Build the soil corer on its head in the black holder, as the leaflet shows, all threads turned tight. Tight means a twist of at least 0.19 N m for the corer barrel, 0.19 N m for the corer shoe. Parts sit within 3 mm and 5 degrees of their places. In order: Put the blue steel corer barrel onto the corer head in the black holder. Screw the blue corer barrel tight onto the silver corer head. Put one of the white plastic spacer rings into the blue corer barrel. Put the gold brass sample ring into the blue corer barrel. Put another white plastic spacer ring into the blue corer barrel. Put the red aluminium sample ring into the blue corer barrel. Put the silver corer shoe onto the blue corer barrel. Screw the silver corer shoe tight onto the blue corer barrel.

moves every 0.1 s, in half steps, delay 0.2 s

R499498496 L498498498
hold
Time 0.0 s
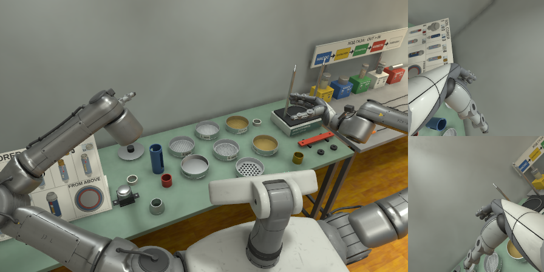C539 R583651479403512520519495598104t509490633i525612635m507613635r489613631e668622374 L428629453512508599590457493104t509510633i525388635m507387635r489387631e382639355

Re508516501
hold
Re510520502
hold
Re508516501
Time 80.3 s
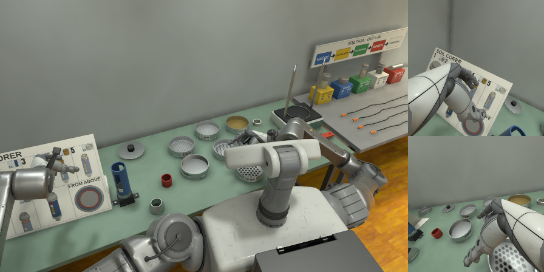C539 R539703474427564478472500596068t509493634i516609635m507547580r489544571e658705433 L389670421532567567590500457062t512488634i525410636m507410635r489457571e402657291

R609520526500514498500e566482417
R609520526500516500500
R609522526500516500500
R609522526500516498500
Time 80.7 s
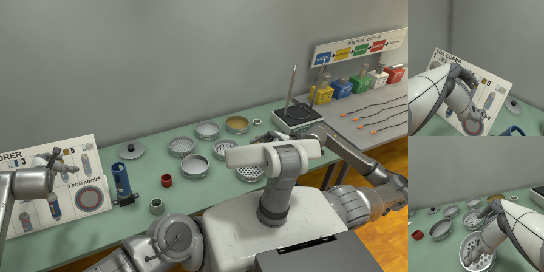C539 R562707480425565487482500598068t509493634i516609635m507547580r489544571e673701415 L389670421532567567590500457062t512488634i525410636m507410635r489457571e402656291

R609520526500516498500
R609520526500516500500e525500431
R609520526500516500500e516508440
R609522526500516498500
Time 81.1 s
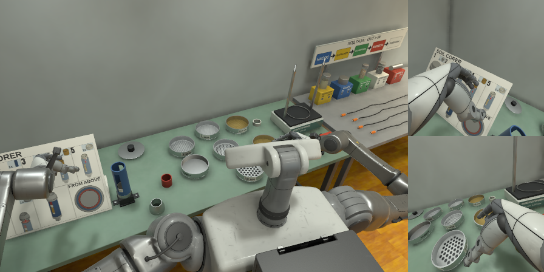C539 R585712485424565495494500600068t509493634i516609635m507547580r489544571e681699399 L389670421532567567590500457062t512488634i525410636m507410635r489457571e402656291

R609522526500516498500
R603520525500514500500
R594518523500514500500
R572514518500512498500
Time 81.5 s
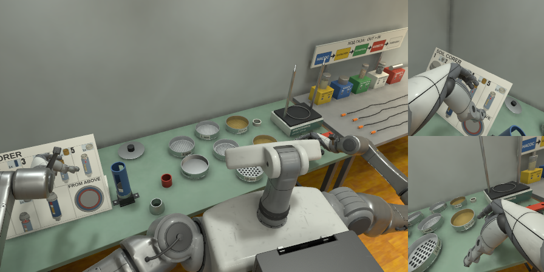C539 R608716491425566504505500600068t509493634i516609635m507547580r489544571e683701388 L389670421532567567590500457062t512488634i525410636m507410635r489457571e402656291

R545510511
R522504503500504500500
hold
L500498498
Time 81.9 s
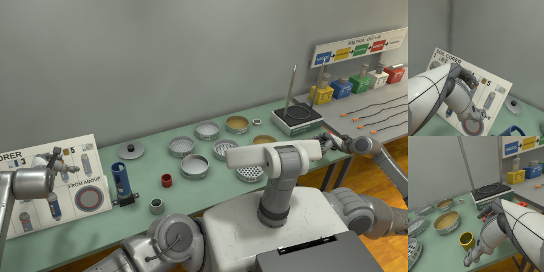C539 R619718494425566508511500599068t509493634i516609635m507547580r489544571e683702385 L389670421532567567590500457062t512488634i525410636m507410635r489457571e402656292

R500498500
R500500500
R494506499t500503500i500496500
R486516500t501506500i500493500
